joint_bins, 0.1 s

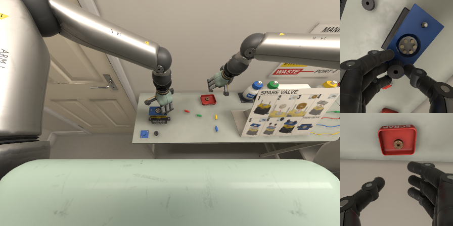R joints 107 49 -118 107 -62 -12 50, 597 -275 169, 36 -3 -93, -9 99 -6, 35, tips 0 -27 145, 23 25 146, 0 26 147, -23 25 146. L joints 111 10 -123 107 -57 12 33, 463 32 139, 0 1 -100, 88 47 0, 22, tips 0 20 145, 23 -12 145, 0 -20 147, -23 -13 145. Torso joints 870. Base. Head 0 60. Camera 122 0 679, 50 0 -87, 0 -100 0

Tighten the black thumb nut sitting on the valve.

128 128 128 128 128 128 128 72 128 128 128 128 128 128 128 128 128 128 128 128 133 126 122 130 137 130 90 15 128 126 127 128 130 127 128 129 127 128 129 127 128 128 128 128 128 128
